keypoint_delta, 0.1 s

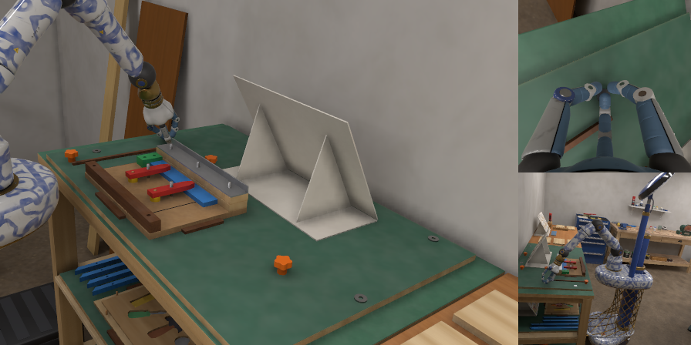R -237 560 1541, 21 85 47, 96 -9 -27, 9, tips 0 -13 146, 12 7 146, -9 6 146. Base. Camera 593, 3 39 92, 100 -8 0

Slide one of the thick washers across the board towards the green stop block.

R500500501488501502508500496t500497500i503501500m485501504
